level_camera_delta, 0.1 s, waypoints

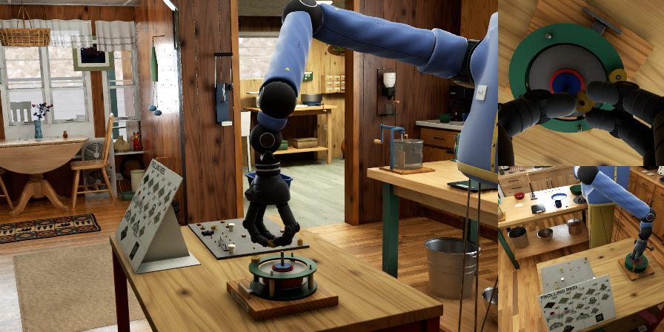R 48 419 1319, 5 100 -1, -73 4 68, 9, tips 0 -16 158, 15 14 160, -15 15 160. Base. Camera 1396, 0 17 99, 100 3 0

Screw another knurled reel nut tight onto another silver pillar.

R498506431497454501496t500502499i500498499m500497499 B500500500
